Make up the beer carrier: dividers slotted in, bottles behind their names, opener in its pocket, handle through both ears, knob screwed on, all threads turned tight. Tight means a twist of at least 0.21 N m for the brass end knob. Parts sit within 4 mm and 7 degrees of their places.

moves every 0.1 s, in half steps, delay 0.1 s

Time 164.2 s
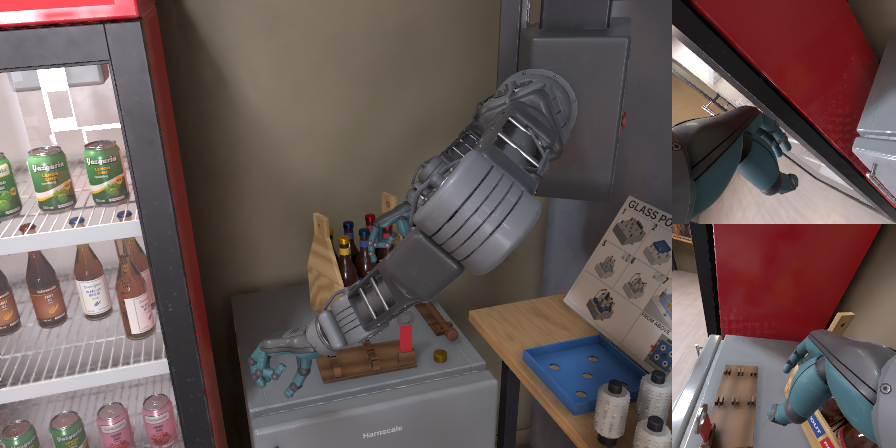C522 R523655560491594468401496515034t515513624i515581626m506543575r490540566e604595646 L468660459469595499587528460033t515477625i524429625m506429626r490460566e533558390

R511536451479470496500
R509536452478470495500
R509536452478470495500
R510536454479472496500
R510530458481476497500
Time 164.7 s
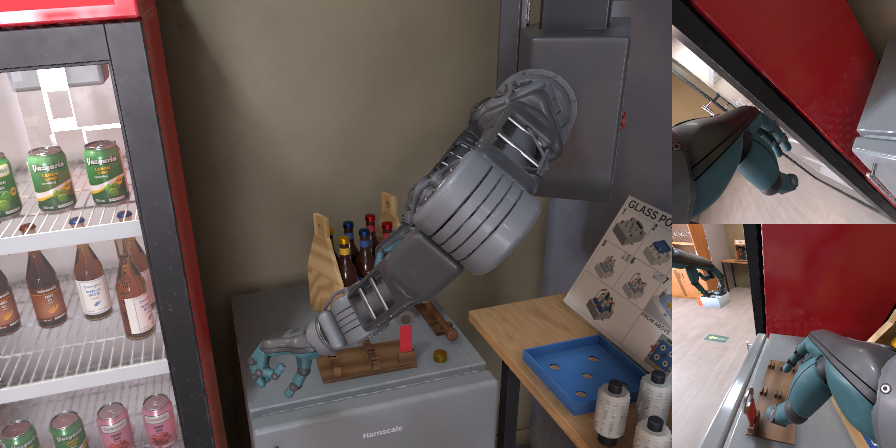C522 R527665545508585448401500486035t515513624i515581626m506543575r490540567e599596643 L468660459469595499587528460033t515477625i524429625m506429626r490460566e533558390

R506522469486482498500
R503512483490490498500
R501506493
hold
hold
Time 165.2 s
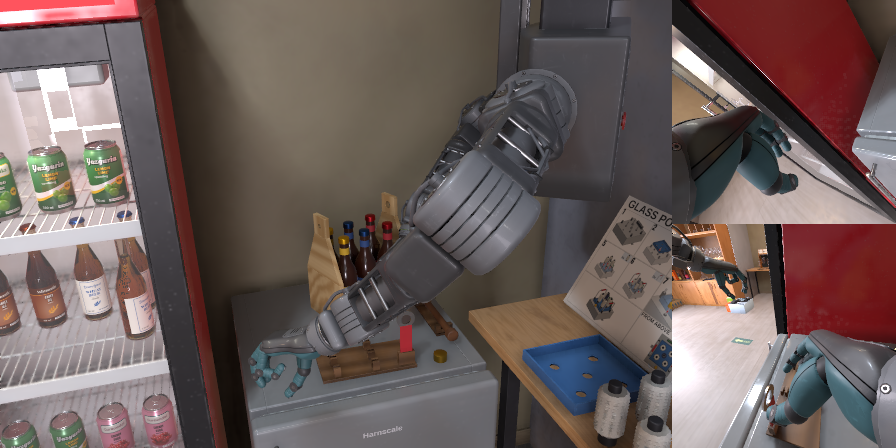C522 R528669540514581443403500477035t515513624i515581626m506543575r490540567e594595642 L468660459469595499587528460033t515477625i524429625m506429626r490460566e533558390

hold
R502520495501500502500
R503540488
R506552480501500502500e502536475
R505552476t500505500i500495500e500538471
R505550478e503538472
